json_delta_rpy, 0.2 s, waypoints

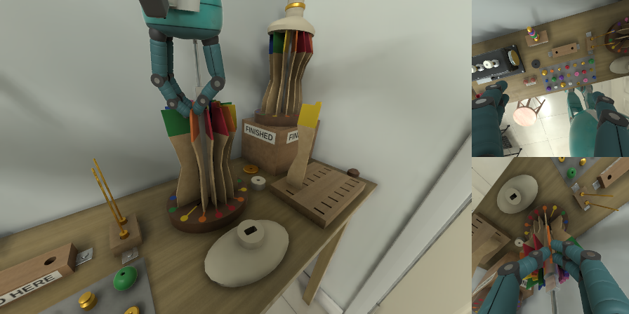R 463 -49 1014, 22 1 -98, 34 94 8, 0, tips 0 -8 145, 12 8 146, -12 7 146. L 340 322 1126, 1 0 -100, 0 -100 0, 126, tips 0 75 145, 12 -74 147, -12 -74 147. Base. Head -19 27. Camera 194 -30 1054, 84 -29 -45, -32 -95 0

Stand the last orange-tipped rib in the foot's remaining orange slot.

{"right": {"position": {"x": 0.0, "y": 0.0, "z": 3.0}, "rotation": {"roll": 0.0, "pitch": 0.1, "yaw": 0.0}, "thumb": {"thumb_x": 0.0, "thumb_y": -2.0, "thumb_z": 0.0}, "index": {"index_x": 0.0, "index_y": 1.0, "index_z": 0.0}, "middle": {"middle_x": 0.0, "middle_y": 1.0, "middle_z": 0.0}}, "left": {"position": {"x": 0.0, "y": -0.1, "z": 0.1}}, "base": {"forward": -0.1, "left": -0.1, "turn_left": 0.0}, "head": {"pan": 0.1, "tilt": -0.1}}
